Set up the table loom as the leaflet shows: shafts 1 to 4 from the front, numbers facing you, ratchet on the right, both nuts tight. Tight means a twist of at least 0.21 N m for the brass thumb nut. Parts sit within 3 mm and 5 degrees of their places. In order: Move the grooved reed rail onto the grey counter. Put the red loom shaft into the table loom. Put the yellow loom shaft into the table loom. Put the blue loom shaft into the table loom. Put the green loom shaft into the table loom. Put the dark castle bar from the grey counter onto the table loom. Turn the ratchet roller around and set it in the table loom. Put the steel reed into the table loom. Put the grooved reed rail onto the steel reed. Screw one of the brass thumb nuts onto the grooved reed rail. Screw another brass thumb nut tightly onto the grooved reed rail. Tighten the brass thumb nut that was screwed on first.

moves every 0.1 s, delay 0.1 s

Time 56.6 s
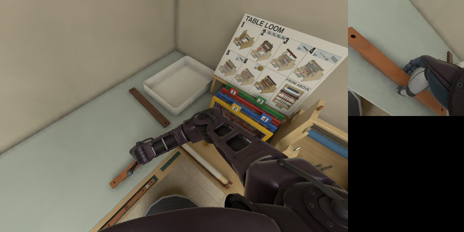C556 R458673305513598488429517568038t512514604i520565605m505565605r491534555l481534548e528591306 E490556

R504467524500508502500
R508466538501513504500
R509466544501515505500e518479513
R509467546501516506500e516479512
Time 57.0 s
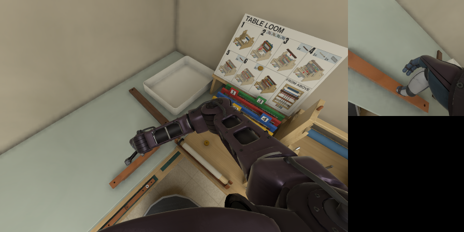C556 R460660314508599488435515575038t512514604i520565605m505565605r491534555l481534549e533585311 E490556

R509466546502516505500e515479510
R509467545502515505500e513482508
R509467545502515505500e512482507
R509467546501516506500e509482507
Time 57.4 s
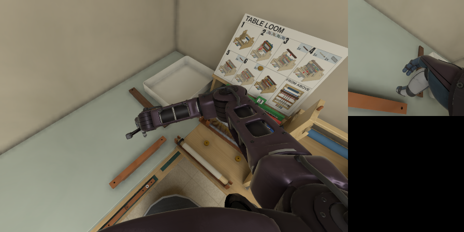C556 R463647333498599489452509587038t512514604i520565605m505565605r491534555l481534549e539577315 E490556

R509467546501516505500
R508467545502516505500
R508467544502515505500
R508467545502515505500
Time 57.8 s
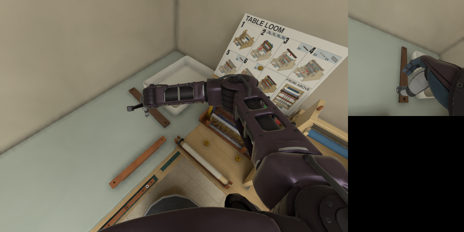C556 R466633352488599492472505596038t512514604i520565605m505565605r491534555l481534549e542570317 E490556

R509467545502515505500
R508468543502515505500e494484504
R508468542502515505500e491484504
R507473536502513505500e489486504
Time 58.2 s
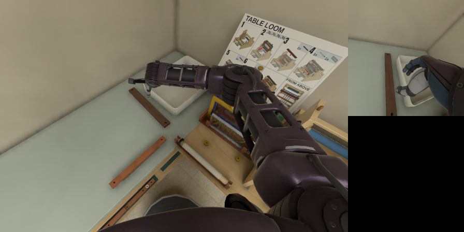C556 R470622368481598496490502600038t512514604i520565605m505565605r491534555l481534549e541564319 E490556

R505478528502510504500e489491503
R502486516501506502500
R501493507
hold
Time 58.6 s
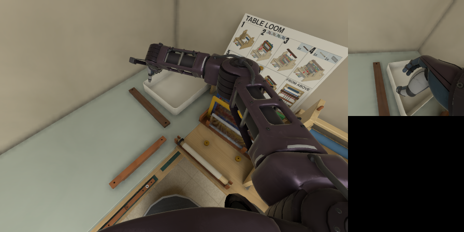C556 R472611383474597501507500600038t512514604i520565605m505565605r491534555l481534549e537560320 E490556

hold
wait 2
R499500499500501500500
R500500498
hold
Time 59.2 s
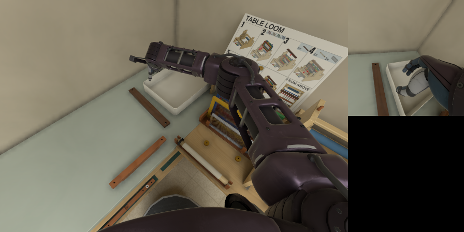C556 R472611383474597502508500600038t512514604i520565605m505565605r491534555l481534549e537560320 E490556

hold
R499499499
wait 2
B500500497
B500500488
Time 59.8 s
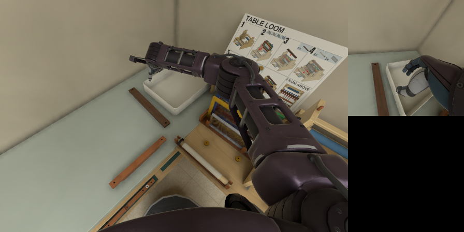C556 R472611383474597502509500600038t512514604i520565605m505565605r491534555l481534549e537560320 E490556

B500500476
B500500464
B500501453
B499501443
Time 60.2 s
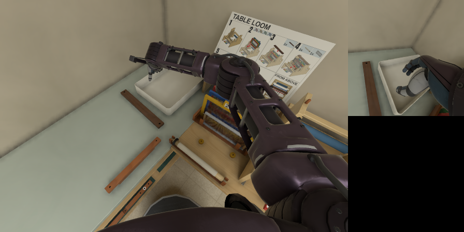C556 R472611383474597502509500600038t512514604i520565605m505565605r491534555l481534549e535560320 E490556

B499500434
B500500427
B500500423
B500500421
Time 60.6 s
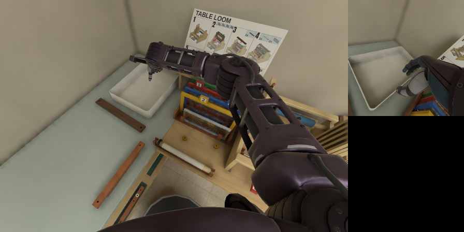C556 R472611383474597502509500600038t512514604i520565605m505565605r491534555l481534549e534560321 E490556

B500500421
B500501422
B500501428
B500500434
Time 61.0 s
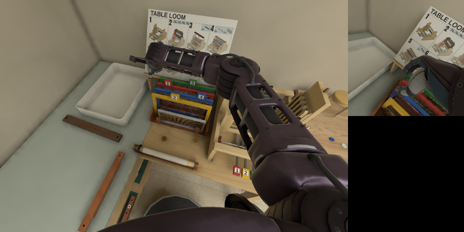C556 R472611383474597502509500600038t512514604i520565605m505565605r491534555l481534549e534560321 E490556

B500500442
B500500451
B500500463
B500500474
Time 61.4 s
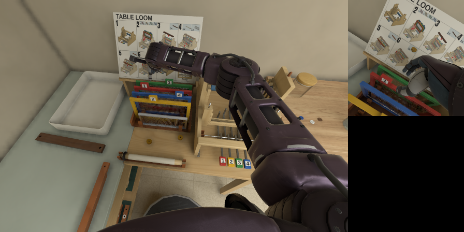C556 R472611383474597502509500600038t512514604i520565605m505565605r491534555l481534549e535560320 E490556

B500500488
hold
hold
hold
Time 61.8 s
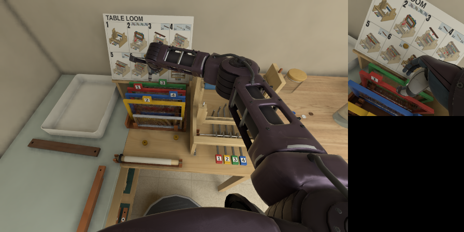C556 R472611383474597502509500600038t512514604i520565605m505565605r491534555l481534549e537560320 E490556

hold
hold
R499487499t500505500i500495500m500495500l501499501
R499479499
R498496498t500505500i500495500m500495500
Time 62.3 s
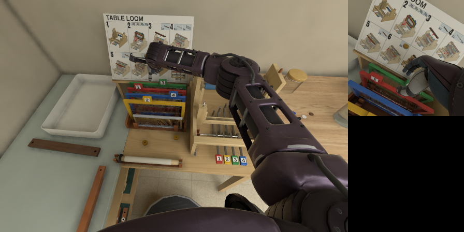C556 R472610383474597502509500600036t512515604i520564605m505564605r491534555l482534549e537559320 E490556

R497524497t500504500i500495500m500495500
R497545498t500501500i500499500m500499500
R498551499t501507498i499496499m500496498r500500499l500500499
R499547499t500503499i500498499m500498499r500499500l501500500e489523493
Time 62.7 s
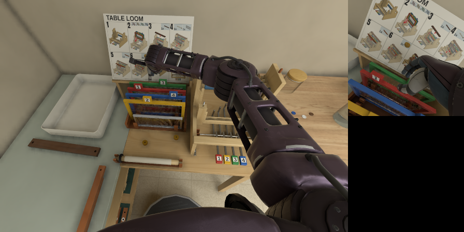C556 R472616383474597502509500600025t512520604i520558605m505558605r491534556l482533550e536563319 E490556

R499537499t501508498i499495499m500495499r500500498l500500499e489518494
R499527499501500500500t501512497i499493499m500494499r500500497l500500498e490514495
R499520498t500496501i500502501m500502501r500500501l500500501e493511496
R500511499t499494502i501504501r500500502l500500501
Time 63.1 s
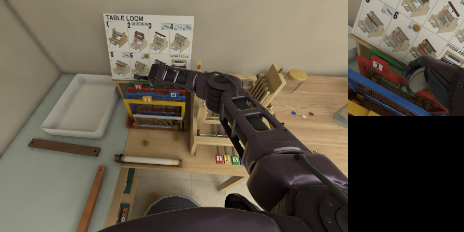C556 R472631383474597502509501600016t513526603i519554604m505554604r492534555l482533549e531571317 E490556

Rt499491502r500500502
R499500499t499497501
hold
hold
